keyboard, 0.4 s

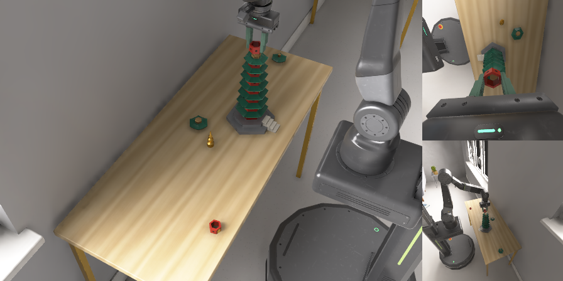R 136 822 1133, 0 100 -1, -86 1 51, 35. Base. Camera 1852, 0 74 67, 100 0 0

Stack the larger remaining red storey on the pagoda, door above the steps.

> d5 f11 w13 q1 x8
